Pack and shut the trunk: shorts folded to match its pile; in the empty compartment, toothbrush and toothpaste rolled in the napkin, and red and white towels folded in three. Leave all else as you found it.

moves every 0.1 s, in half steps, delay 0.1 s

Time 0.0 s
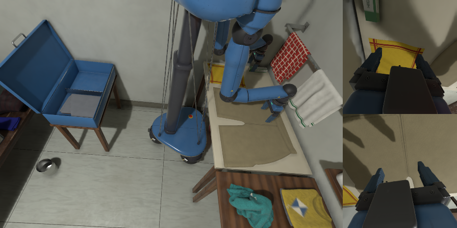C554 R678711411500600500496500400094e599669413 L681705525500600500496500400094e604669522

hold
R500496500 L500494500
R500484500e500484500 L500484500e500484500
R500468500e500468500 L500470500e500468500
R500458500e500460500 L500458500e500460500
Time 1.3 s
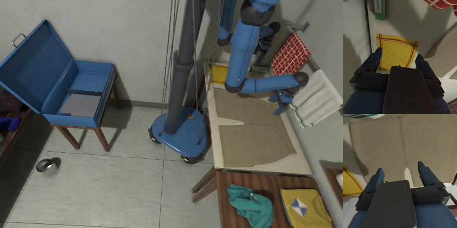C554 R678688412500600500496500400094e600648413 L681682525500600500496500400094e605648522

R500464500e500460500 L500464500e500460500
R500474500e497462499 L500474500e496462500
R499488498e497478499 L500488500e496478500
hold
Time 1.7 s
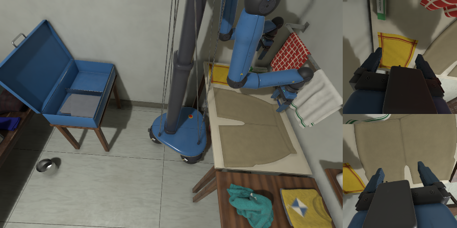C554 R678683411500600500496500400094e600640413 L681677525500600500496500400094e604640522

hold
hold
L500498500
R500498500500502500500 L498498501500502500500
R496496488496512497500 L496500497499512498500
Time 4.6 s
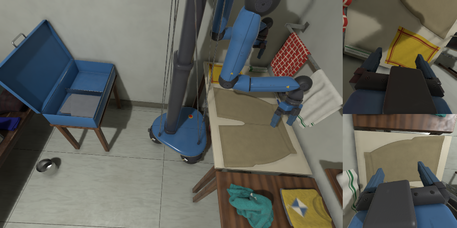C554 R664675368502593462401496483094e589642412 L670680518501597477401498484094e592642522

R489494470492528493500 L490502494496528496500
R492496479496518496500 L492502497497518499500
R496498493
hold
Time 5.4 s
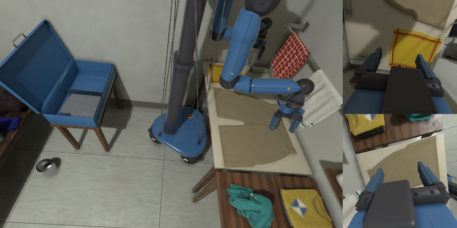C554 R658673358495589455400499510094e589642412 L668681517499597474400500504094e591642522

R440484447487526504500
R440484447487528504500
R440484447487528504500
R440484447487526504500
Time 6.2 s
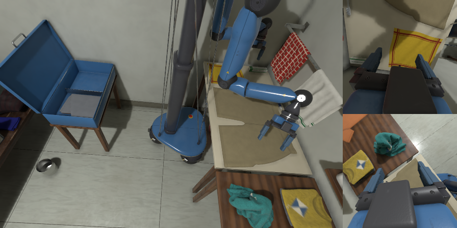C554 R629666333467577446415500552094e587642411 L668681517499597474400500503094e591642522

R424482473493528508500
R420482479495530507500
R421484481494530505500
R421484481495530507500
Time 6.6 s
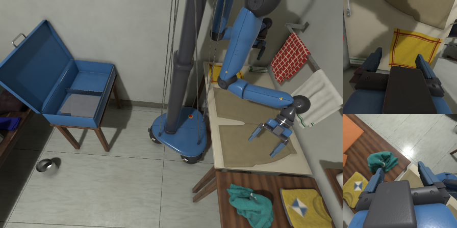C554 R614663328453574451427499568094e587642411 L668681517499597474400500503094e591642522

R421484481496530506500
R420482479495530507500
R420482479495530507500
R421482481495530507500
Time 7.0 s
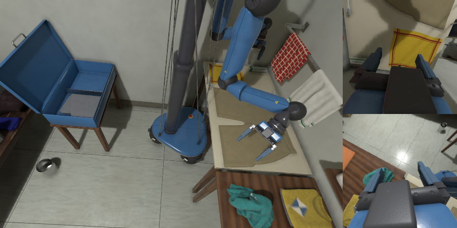C554 R594659323438569462447499585094e588642409 L668681517499597474400500503094e591642522

R421482481495530507500
R423484480496528506500
R428484482496526506500
R457490490497516504500
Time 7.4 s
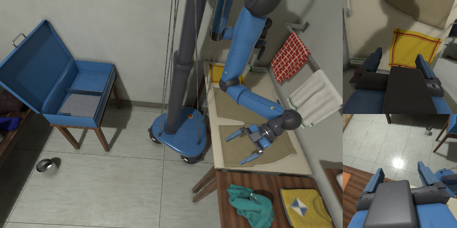C554 R577655319428565475467499594094e588641404 L668681517499597474400500503094e591642522

hold
R500498500 L500500500
hold
hold
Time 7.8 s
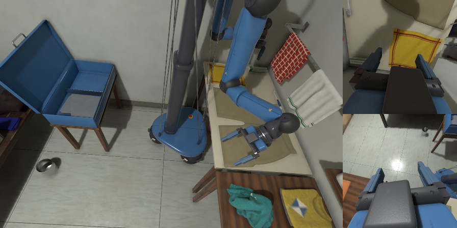C554 R575654319427565476469500595094e589641403 L668681517499597474400500503094e591642522

hold
B500500498
B500499494
B499498488
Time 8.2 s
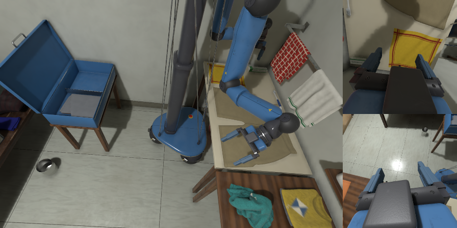C554 R574654319427564477470500595094e588641403 L668681516499597474400500504094e592642522

B498497481
B498496474
R497502499 B498494467
B497493461
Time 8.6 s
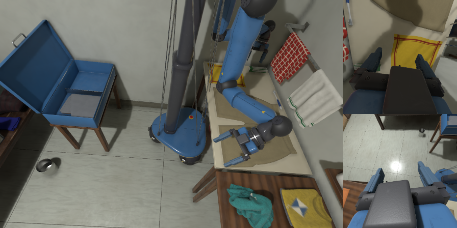C554 R561654317426564483477500597094e582641399 L671681506496597474401500512094e595642518

B496493455
B496493450
B496492445
B496490440
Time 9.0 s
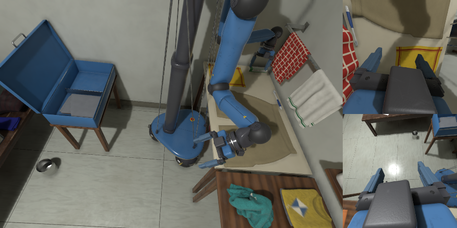C554 R536655316424565494492500600094e569641395 L673681486493597475404500527094e600642509

B495490435
B494489432
B494489428
B494488425
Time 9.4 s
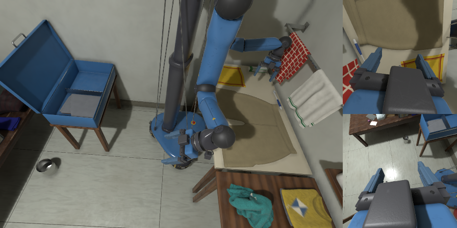C554 R502655321424564511514500599094e550641391 L672681458487597477412499547094e605642497

B494488423
B494488421
B494488419
B493487418
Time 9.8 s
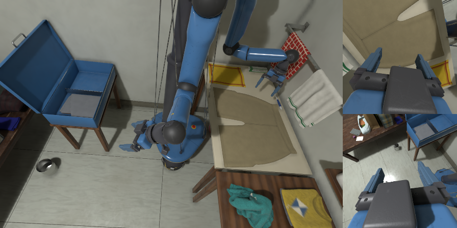C554 R469655333428565526534500594094e534641391 L664681431483597481424499565094e607642485

B493487418
B493487417
B494487419
B494488421
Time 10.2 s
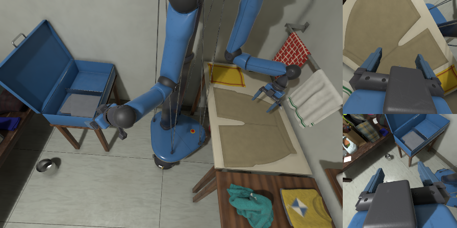C554 R434655357437565544557500582094e512641396 L648681402479597486443499582094e607642469

B494488423
B494488424
B494489427
B494490432
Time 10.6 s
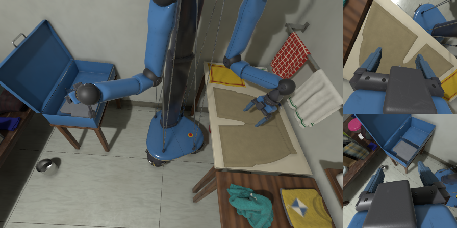C554 R406655391451565559577500564094e489641409 L624681377476597492467499594094e601642450

B495490435
B496490438
B496491444
B496492449
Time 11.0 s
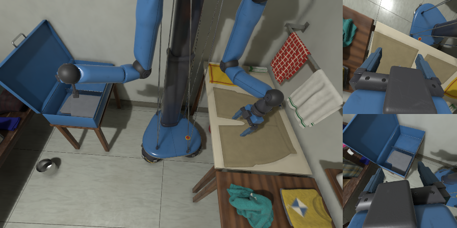C554 R392655416462565566587500550094e479641418 L605681365475597496483500599094e596642442

B496493455
B497494461
B498495467
B498495473
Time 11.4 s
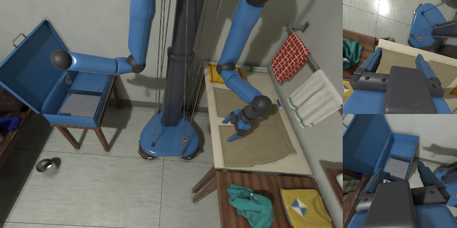C554 R385655438472565571593500537094e470641430 L588681357474597500498500600094e589642434

B498496479
B499498485
B500499493
hold
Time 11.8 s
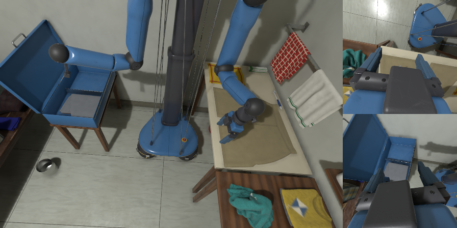C554 R383655446476565572595500532094e468641433 L582681355474597501503500600094e587642432

L502500499
hold
hold
hold
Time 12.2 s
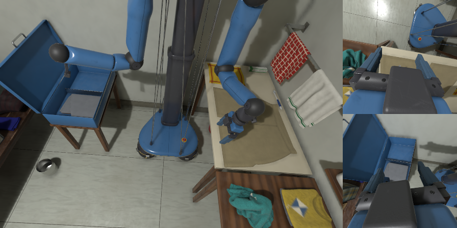C554 R383655446475564572595500532094e468641433 L582681355474597501503500600094e587642432

R496510509495490494500
R491518518489478487500
R491520522487476487500
R491520522487476487500
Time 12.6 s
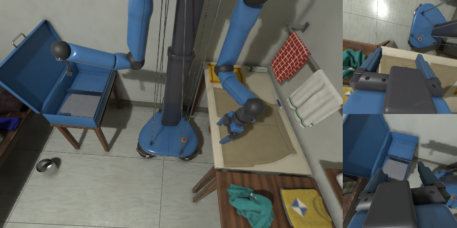C554 R382658449472571565590495544094e470642435 L582681355474597501502500600094e587642432

R490520521487476487500
R489520519487476487500
R491520518486474485500
R492520520486474485500
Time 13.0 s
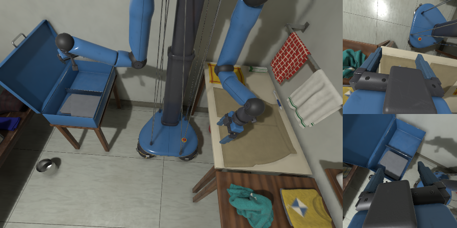C554 R379663453469581551579491561094e472642437 L582681355474597501502500600094e587642432

R493520521487476487500
R495520521487476487500
R494520519488476486500
R492520520488476486500
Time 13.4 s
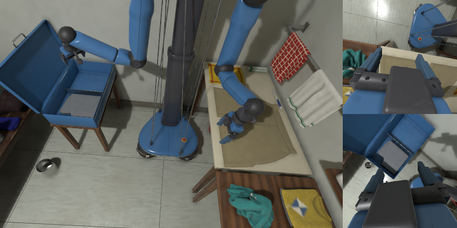C554 R378667457470588538566491574094e471642437 L582681355474597501502500600094e587642432

R492518520487476487500
R492518520487476487500
R494520519487476487500
R495520521487476487500
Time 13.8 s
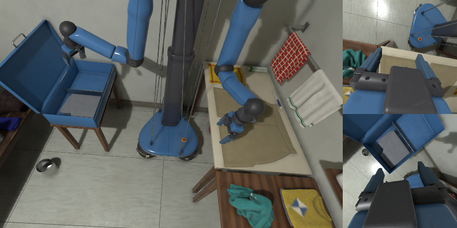C554 R376672462475594521548493588094e466641439 L582681355474597501502500600094e587642432

R495518521487476484500
R495516521487476484500
R496518520487478487500
R496518518487478488500
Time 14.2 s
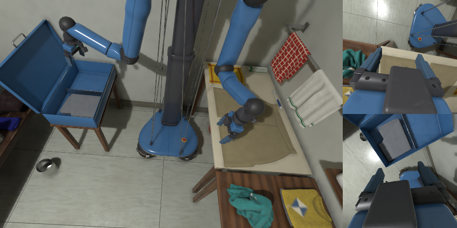C554 R375676466482598509532497595094e461640442 L582681355474597501502500600094e587642432

R496510511494486492500
hold
R500498500500500500500
hold
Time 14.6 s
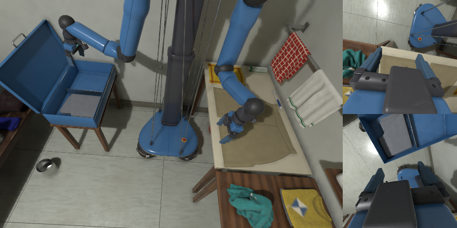C554 R375678468486599503524500597094e457639444 L582681355474597501502500600094e587642432

hold
B501500504
B503501512
B504501521
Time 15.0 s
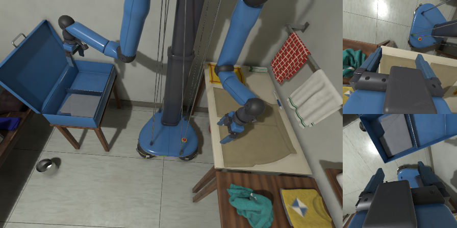C554 R374678465486599503522500597094e457639442 L584681356474597500501500600094e587642432

B506501529
B508502536
B510503544
B511503551
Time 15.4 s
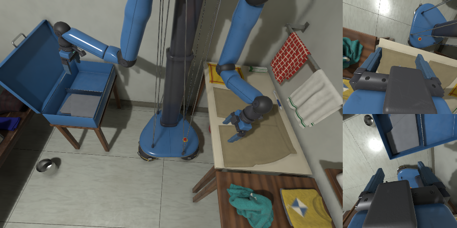C554 R375678444486599502512500599094e460639431 L595681358474597498490500599094e590642435

B512503557
B513504563
B515504568
B516504572
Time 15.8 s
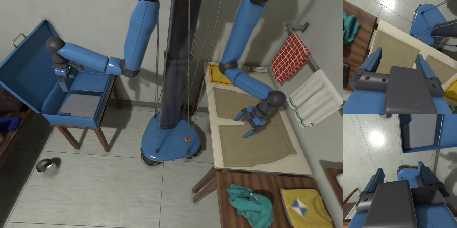C554 R382678408486599499492500600094e468639411 L615681366475597493471500596094e595642440

B516505575
B516505578
B517505580
B517505580
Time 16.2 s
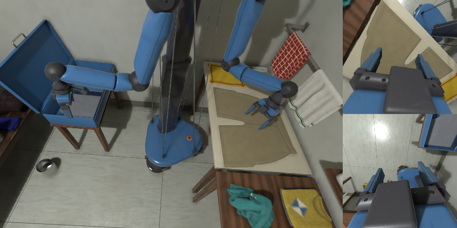C554 R401678366487599496468500595094e483639389 L636681381478597487449500586094e599642448

B517505579
B516505579
B516505576
B515504573
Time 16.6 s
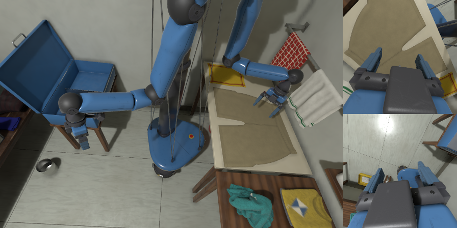C554 R429678329488599493447500584094e503639372 L654681401481597482429500571094e602642457

B515504570
B514504565
B513504559
B511503553
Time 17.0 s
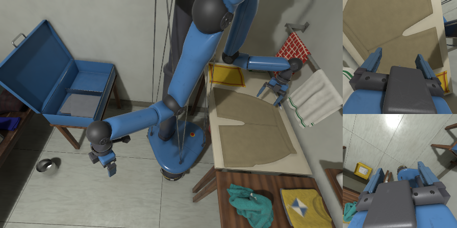C554 R459678305490599490430500572094e523639362 L664681421485597479417500555094e602642465

B510502547
B508502539
B507502532
B505501524
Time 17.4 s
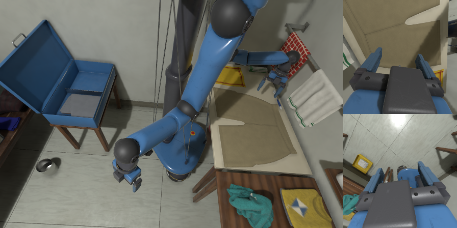C554 R480678293491599489422500562094e536639357 L669681434488597477410500544094e601642470

B503501515
B501501507
hold
hold
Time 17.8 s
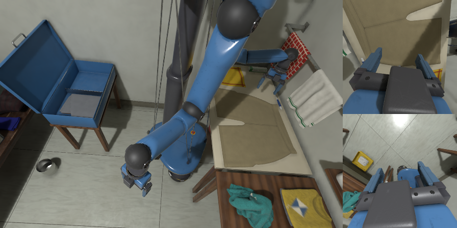C554 R485677290491599489420500560094e539639357 L670681437489597477409500541094e601642471

hold
hold
hold
hold
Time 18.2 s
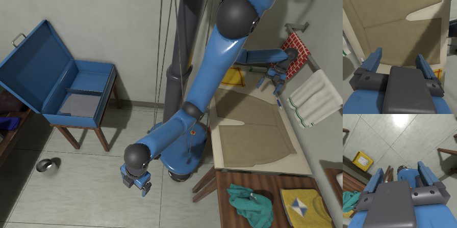C554 R484678290492599489420500560094e539639357 L669681437489597477409500541094e601642471

R513498503500486500500 L502500486500488500500
R524500504498472501500 L505502469502478499500
R528500502497468499500 L504502462502474499500
R528500502497468499500 L506502463500474500500
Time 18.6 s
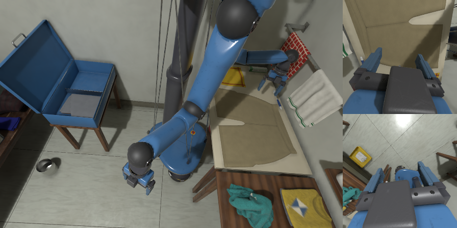C554 R488678291493599487413500549094e540640358 L670681432492597476405500531094e601642471

R529500504498468501500 L505504464501474502500
R529500504498468501500 L505502464503474501500
R529500504497468499500 L506502463502474499500
R529500504497468499500 L505502464500474500500
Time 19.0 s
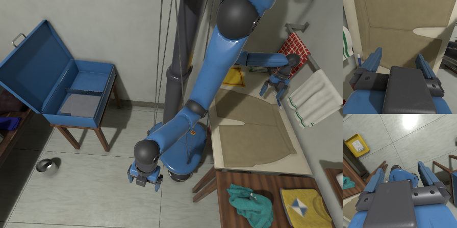C554 R495677292497599483403501522094e544641362 L671682423497597477400499508094e602642470

R529500504498468501500 L505502464500474500500
R529500504498468501500 L505502464502474499500
R529498504499468498500 L505502466502474499500
R529500504499468498500 L505502466500476500500
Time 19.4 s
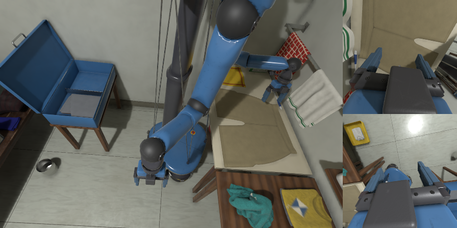C554 R501677292500598482400501500094e546641365 L672683416501597478400499490094e604642469

R529500504498468501500 L505502464500476500500
R529498504498468501500 L505502464502474499500
R529498504497468499500 L505502464502474499500
R527500505497468499500 L505502466500474500500
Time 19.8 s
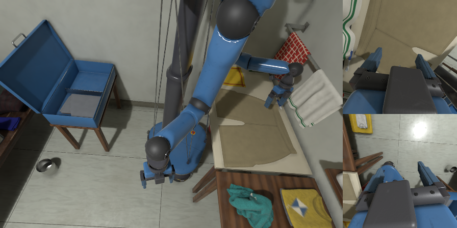C554 R508677293506598481404500472094e548642367 L674683407506598480405500468094e607641465

R527500505497468499500 L505500466500474500500
R530500505498468501500 L505502464500474500500
R535502512500468500500 L503502465500474500500
R538504517500466500500 L502502468501474502500
